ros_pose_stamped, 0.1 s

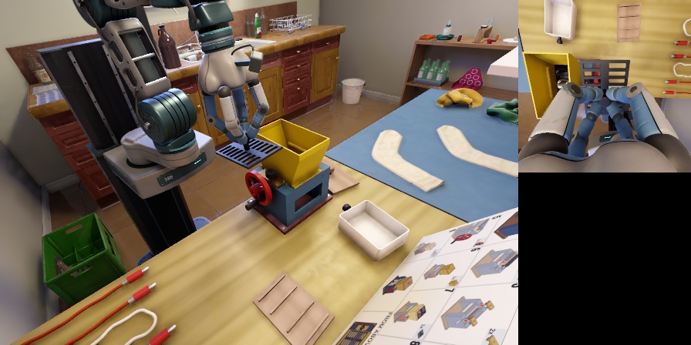R 468 63 293, 15 2 -99, -78 -61 -13, 15, tips 0 -16 157, 17 0 157, 0 18 157, -17 0 157. Base. Camera 816 -230 524, -59 55 -60, 73 68 -10
pose: {position: {x: 0.4683, y: 0.0630, z: 0.2927}, orientation: {x: -0.894, y: 0.441, z: -0.064, w: 0.043}}
gripper: {position: 0.0151}
thumb: {thumb_x: 0.0000, thumb_y: -0.0163, thumb_z: 0.1565}
index: {index_x: 0.0171, index_y: 0.0000, index_z: 0.1572}
middle: {middle_x: 0.0000, middle_y: 0.0177, middle_z: 0.1566}
ring: {ring_x: -0.0169, ring_y: 0.0000, ring_z: 0.1569}
base: {forward: 0.0000, left: 0.0000, turn_left: 0.000}

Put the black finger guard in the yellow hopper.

pose: {position: {x: 0.4652, y: 0.1180, z: 0.2959}, orientation: {x: -0.895, y: 0.446, z: -0.026, w: 0.022}}
gripper: {position: 0.0006}
thumb: {thumb_x: 0.0000, thumb_y: -0.0027, thumb_z: 0.1491}
index: {index_x: -0.0056, index_y: 0.0000, index_z: 0.1444}
middle: {middle_x: 0.0000, middle_y: -0.0029, middle_z: 0.1447}
ring: {ring_x: 0.0047, ring_y: 0.0000, ring_z: 0.1443}
